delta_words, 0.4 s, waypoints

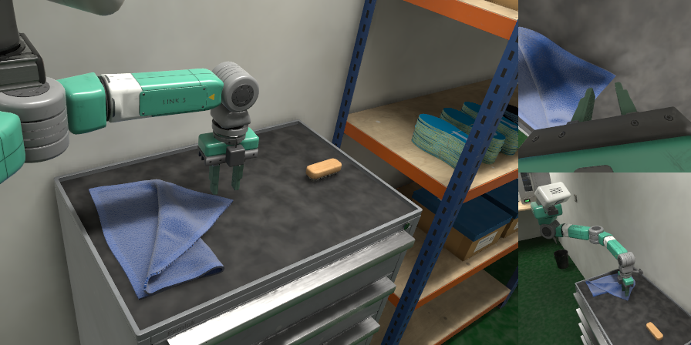R -5 584 794, 0 100 0, 90 0 44, 38. Base. Camera 640, 6 56 82, 99 -11 0

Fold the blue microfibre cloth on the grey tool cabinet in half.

R right 6 down 40 away 3 tipaway 0 B500500500
